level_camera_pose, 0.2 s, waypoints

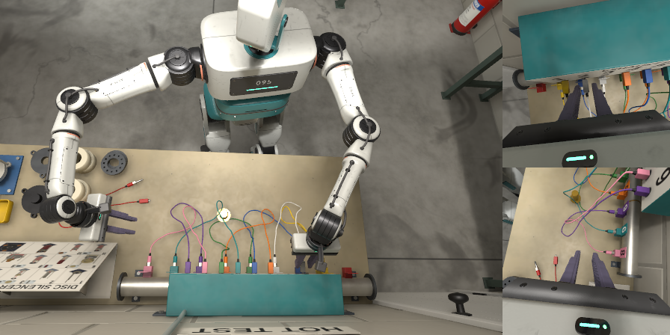R -295 1015 135, 43 90 -2, -3 -1 -100, 30. L 258 989 20, 0 94 -34, -100 0 0, 29. Base. Camera 1214, 9 94 32, 100 -9 0
R426754284543590498497499400030 L564747255500594466400500500029 B500500500

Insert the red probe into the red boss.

R419759293543590503509499400030 L564746256
